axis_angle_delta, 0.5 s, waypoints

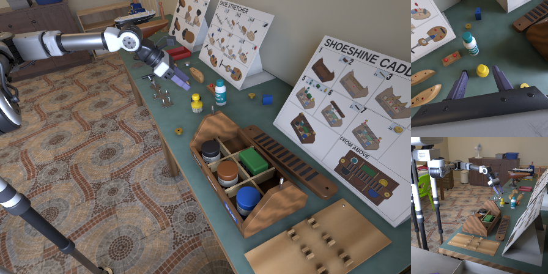R 744 117 125, 56 -31 -77, -50 -87 -1, 56. Base. Camera 369 -539 514, 41 63 -66, 79 -61 -9

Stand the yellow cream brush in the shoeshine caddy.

position: 2.3 -1.4 -6.6; rotation: -0.74 0.57 -0.36 0.1
base: 0.0 0.0 0.0
